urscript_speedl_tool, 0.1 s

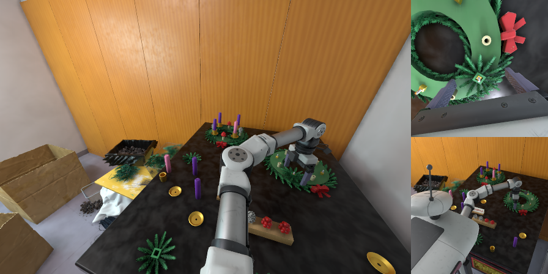R 406 446 490, 0 100 0, 8 0 -100, 110. Base. Head 19 28. Camera 487, 0 47 88, 100 0 0

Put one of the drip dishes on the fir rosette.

speedl(in_tool([-0.038, -0.014, -0.130, 0.00, 0.00, 0.00]), a=5)
rq_move(93)
set_base([0.000, 0.000, 0.00])
set_head([0.00, 0.00])
